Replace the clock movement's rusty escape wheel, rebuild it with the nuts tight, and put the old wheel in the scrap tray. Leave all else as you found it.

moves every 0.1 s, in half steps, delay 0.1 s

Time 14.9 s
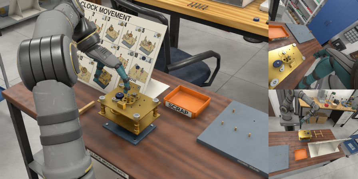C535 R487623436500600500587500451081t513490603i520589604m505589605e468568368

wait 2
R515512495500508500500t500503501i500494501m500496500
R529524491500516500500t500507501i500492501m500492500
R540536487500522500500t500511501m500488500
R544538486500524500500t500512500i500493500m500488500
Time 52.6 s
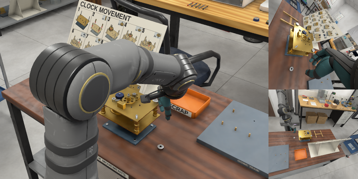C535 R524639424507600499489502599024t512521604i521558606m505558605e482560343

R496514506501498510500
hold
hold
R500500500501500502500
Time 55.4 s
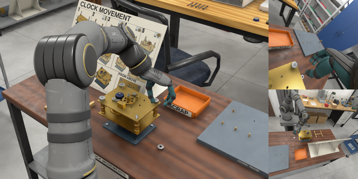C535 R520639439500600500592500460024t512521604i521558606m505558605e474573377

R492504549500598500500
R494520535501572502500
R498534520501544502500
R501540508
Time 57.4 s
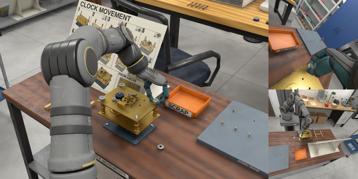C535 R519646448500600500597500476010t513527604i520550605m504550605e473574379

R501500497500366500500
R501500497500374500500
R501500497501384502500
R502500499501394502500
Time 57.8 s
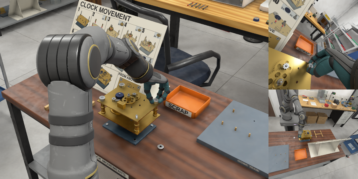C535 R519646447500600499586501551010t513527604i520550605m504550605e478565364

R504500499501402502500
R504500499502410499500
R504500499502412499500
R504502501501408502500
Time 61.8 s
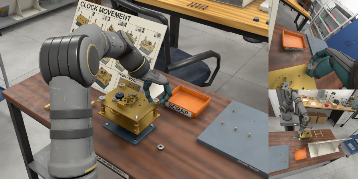C535 R519646447500600501598501479022t513522604i520556605m505557606e474575380

R498500501498634501500
R497502499498610501500t500504500i500496500m500494500
R499502498498568501500
Rt500504500i500495500m500494499
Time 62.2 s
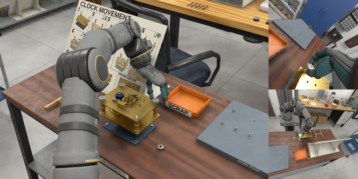C535 R519646448501600501564500423020t513523604i520555605m505556606e478587391

Rt500504500i500495500m500494499
Rt500499500i500495500m500499499
Rt500502499i500499499m500499499
Rt500508498i499498499m500497499
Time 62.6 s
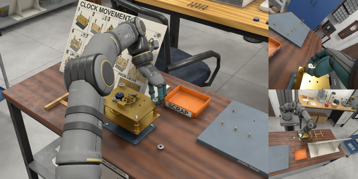C535 R519646447500600500553500415014t513525604i521551605m506551605e480591393

Rt501513496i499496498m499494498
R500498500500492500500t501510498i499496499m499495499
R502498499500456500500i499495499m500495498
R501498497500414500500m500495498
R501498497500384500500i499495498
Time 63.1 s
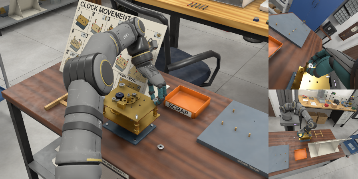C535 R519646448500600500559500419012t513527604i520551605m505551606e479589393

R501498497498370501500t500509497
R502498499498366501500t500511496i499495498
R502500499500366500500t500513496m500495498
R501500497500366500500i499494498
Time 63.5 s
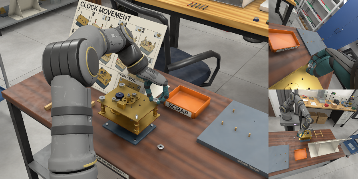C535 R519646448500600500597500478011t514526604i520550605m505550605e474574379

R501500497501368502500
R501500497501376502500m500494497
R501500497501384502500
R501500497500394500500
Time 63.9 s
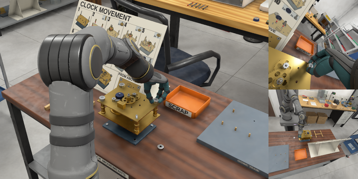C535 R519646447499600499585501552010t514527604i521550605m505550605e478565364

R502500499500404500500
R502500499500410500500t499510497
R504502499501412502500
R503502501501406502500
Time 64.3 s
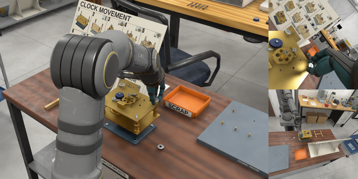C535 R519646447501600499541501591010t514528604i521551605m505551605e485563358

R503500501501400504500
R503500501501390504500
R503500501502380506500
R501500502502370506500
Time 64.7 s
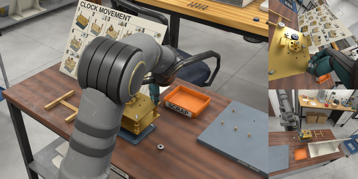C535 R519646447502600499485502599010t513528604i521550605m505551605e496565358

R501500502502366506500
R503500501499366504500
R502500499499366503500t499512496
R502500499499368503500
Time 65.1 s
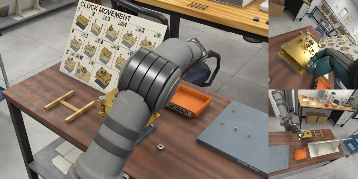C535 R519646448501600500420501560010t513527604i520549605m505550605e510576366

R502500499499370503500
R502500499497402503500
Rt499511496i499496498m500495498
R502500499498480501500t499504499i499498500m500498500
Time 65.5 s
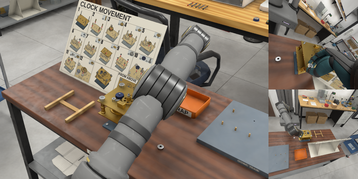C535 R519646448501600501400501491010t513527604i521550605m505550605e515593381

R503500497498498501500t500499500i499500500m500501500
R501500497500534500500t500498500i500501500
R501500497501578502500t500498500i500501499m500502499
R501498497501614502500t500498500i500502500m500502500
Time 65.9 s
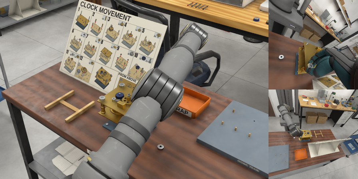C535 R519646448501600500401501486013t513525604i520551605m505551605e514594382

R503498497501630502500t500497500i500503500m500504500
R501498497501634502500t500497500m500503500e452400415
R503498497500636500500t500498500m500503500
R503498497500636500500t499500500i500502500
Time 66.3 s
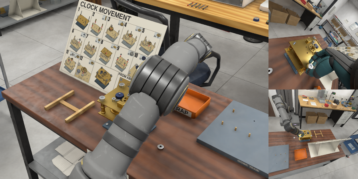C535 R519646448500600500415500552019t513522604i521554605m505554605e512578368

R503498497502636499500
R503498497502628499500m500501500
R504498499502618499500
R502498499502606499500
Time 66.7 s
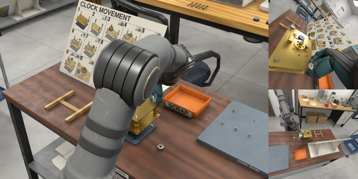C535 R519646447500600499477501597021t512522604i521556605m505556605e498566358

R501498502502598499500
R499496503502592499500
R499496503502590499500
R501496502502594499500
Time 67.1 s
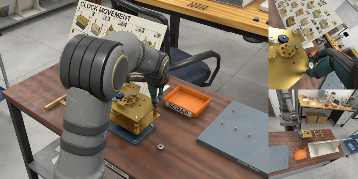C535 R519646447499600498535502593021t512522604i521556605m505556605e487563357

R503496501501600497500
R505496503501612496500
R508496504501624496500i499500500
R505496503501632496500
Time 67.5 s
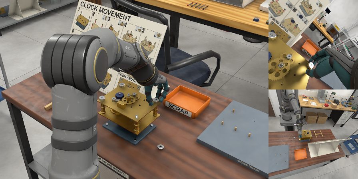C535 R519646447498600499580502560022t512522604i521556605m505556605e479564362

R503496501499634496500
R500498500499634496500
R500498500497634497500
R500500500497636499500
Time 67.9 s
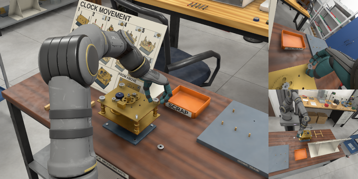C535 R519646447499600501599501487022t512522604i520556605m505556605e474572376

R500500500497634499500i500501500
R497502499498606501500t500505500i500496500m500496500
R497500499498564501500
R499500498t500505500m500496500
